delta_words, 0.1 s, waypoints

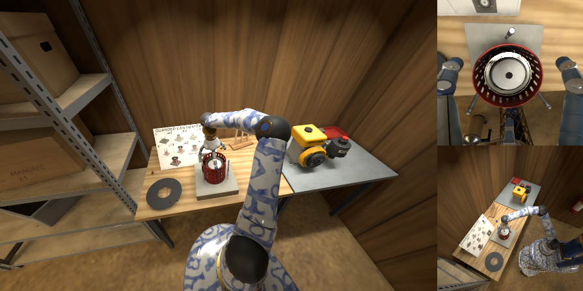R -27 606 586, 8 99 7, 94 -5 -34, 142, tips 0 -87 145, 75 42 145, -76 41 144. Base. Camera 842, 0 67 75, 100 0 0

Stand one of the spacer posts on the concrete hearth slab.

R up 38 tipaway 0 close 1t500498499i503503498m498503498 B500500500
